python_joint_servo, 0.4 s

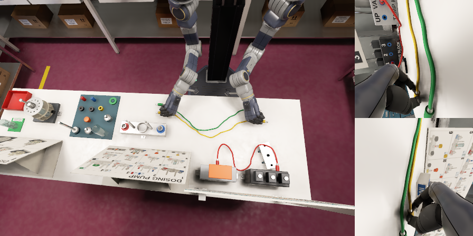R joints -66 8 64 111 -43 -64 -26, 477 -318 872, 11 -78 -62, 99 14 1, 1, tips 15 35 124, 16 59 126, 6 44 68, -10 40 60, -21 40 54. L joints -54 14 27 101 -57 -77 -11, 497 176 872, 17 77 -62, -98 21 0, 1, tips 15 -36 124, 16 -59 127, 7 -44 66, -10 -41 59, -21 -40 54. Torso joints 549. Base. Camera 826 -109 1810, -32 -13 -94, -9 99 -10
right.servo_j([-1.148, 0.133, 1.115, 1.935, -0.758, -1.121, -0.462])
right.gripper.move(0.001)
right.move_thumb(0.015, 0.035, 0.124)
right.move_index(0.016, 0.059, 0.126)
right.move_middle(0.006, 0.044, 0.068)
right.move_ring(-0.010, 0.040, 0.060)
right.move_little(-0.021, 0.040, 0.054)
left.servo_j([-0.939, 0.253, 0.479, 1.756, -0.990, -1.341, -0.196])
left.gripper.move(0.001)
left.move_thumb(0.015, -0.036, 0.124)
left.move_index(0.016, -0.059, 0.127)
left.move_middle(0.007, -0.044, 0.066)
left.move_ring(-0.010, -0.041, 0.059)
left.move_little(-0.021, -0.040, 0.054)
torso.move(0.549)
base.move(0.000, 0.000, 0.000)

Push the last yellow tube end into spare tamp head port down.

right.servo_j([-1.041, 0.284, 1.082, 2.037, -0.667, -1.157, -0.773])
right.gripper.move(0.000)
right.move_thumb(0.016, 0.046, 0.121)
right.move_index(0.018, 0.045, 0.121)
right.move_middle(0.006, 0.044, 0.064)
right.move_ring(-0.010, 0.042, 0.056)
right.move_little(-0.021, 0.041, 0.052)
left.servo_j([-0.898, 0.316, 0.474, 1.860, -0.910, -1.358, -0.406])
left.gripper.move(0.000)
left.move_thumb(0.017, -0.048, 0.120)
left.move_index(0.018, -0.044, 0.121)
left.move_middle(0.007, -0.045, 0.063)
left.move_ring(-0.010, -0.041, 0.057)
left.move_little(-0.021, -0.041, 0.052)
